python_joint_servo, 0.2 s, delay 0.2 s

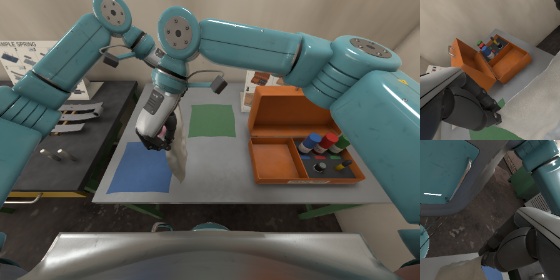R joints 98 3 -83 88 122 -75 -54, 315 106 1112, 0 0 -100, -74 67 0, 0, tips 11 41 124, 19 48 125, 4 51 126. L joints 81 31 -56 83 99 -87 -40, 505 107 1112, 0 0 -100, 1 100 0, 0, tips 14 -42 125, 21 -50 125, 5 -47 125. Torso joints 353. Base. Head 0 54. Camera 126 0 1399, 58 0 -81, 0 -100 0
right.servo_j([1.708, 0.047, -1.444, 1.544, 2.125, -1.301, -0.942])
right.gripper.move(0.000)
right.move_thumb(0.011, 0.041, 0.124)
right.move_index(0.019, 0.048, 0.125)
right.move_middle(0.004, 0.051, 0.126)
left.servo_j([1.413, 0.536, -0.978, 1.452, 1.722, -1.511, -0.704])
left.gripper.move(0.000)
left.move_thumb(0.014, -0.042, 0.125)
left.move_index(0.021, -0.050, 0.125)
left.move_middle(0.005, -0.047, 0.125)
torso.move(0.353)
base.move(0.000, 0.000, 0.000)
head.move(0.001, 0.948)

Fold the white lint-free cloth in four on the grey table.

right.servo_j([1.670, 0.040, -1.466, 1.526, 2.094, -1.287, -0.969])
right.move_thumb(0.018, 0.063, 0.115)
right.move_index(0.019, 0.034, 0.118)
right.move_middle(0.004, 0.044, 0.122)
left.servo_j([1.384, 0.528, -0.986, 1.415, 1.702, -1.491, -0.752])
left.move_thumb(0.018, -0.063, 0.116)
left.move_index(0.019, -0.034, 0.118)
left.move_middle(0.005, -0.040, 0.122)
